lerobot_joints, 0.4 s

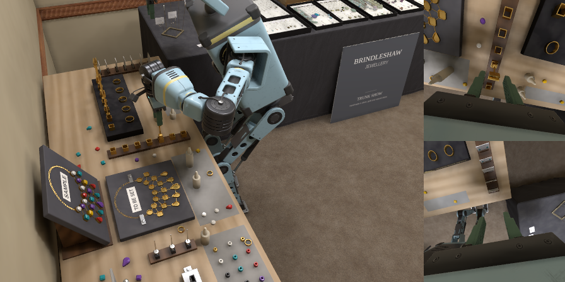R joints 152 70 -92 127 -62 106 -128, 350 -310 278, 1 1 -100, 15 -99 -1, 40. L joints 123 67 -89 128 95 -94 70, 395 295 133, -1 0 -100, 16 -99 0, 40. Torso joints 394. Base. Camera 439 1396 1033, -17 -71 -68, -98 21 2
{"right_j1.pos": 152.5, "right_j2.pos": 69.8, "right_j3.pos": -92.2, "right_j4.pos": 126.8, "right_j5.pos": -61.6, "right_j6.pos": 105.7, "right_j7.pos": -127.6, "right_grip.pos": 36, "left_j1.pos": 122.8, "left_j2.pos": 67.3, "left_j3.pos": -88.7, "left_j4.pos": 128.1, "left_j5.pos": 95.4, "left_j6.pos": -93.7, "left_j7.pos": 70.4, "left_grip.pos": 37, "t1.pos": 394.0, "forward.pos": 0.0, "left.pos": 0.0, "turn_left.pos": 0.0}

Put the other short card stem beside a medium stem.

{"right_j1.pos": 152.5, "right_j2.pos": 69.8, "right_j3.pos": -92.2, "right_j4.pos": 126.8, "right_j5.pos": -61.6, "right_j6.pos": 105.7, "right_j7.pos": -127.6, "right_grip.pos": 36, "left_j1.pos": 120.3, "left_j2.pos": 67.6, "left_j3.pos": -89.7, "left_j4.pos": 128.9, "left_j5.pos": 92.6, "left_j6.pos": -91.7, "left_j7.pos": 70.3, "left_grip.pos": 37, "t1.pos": 394.0, "forward.pos": -0.1, "left.pos": 0.2, "turn_left.pos": 0.0}
